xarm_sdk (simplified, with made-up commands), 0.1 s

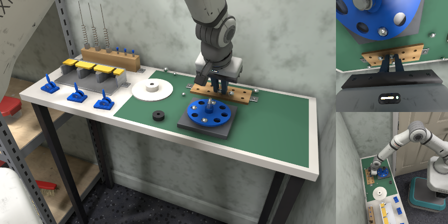R 708 188 784, 38 15 -91, -37 93 0, 14. Camera 189 -224 1192, 49 63 -60, 78 -63 -2
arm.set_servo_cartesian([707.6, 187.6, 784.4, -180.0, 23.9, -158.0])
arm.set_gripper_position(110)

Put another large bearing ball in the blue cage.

arm.set_servo_cartesian([705.9, 186.7, 787.6, -180.0, 23.9, -158.0])
arm.set_gripper_position(1)
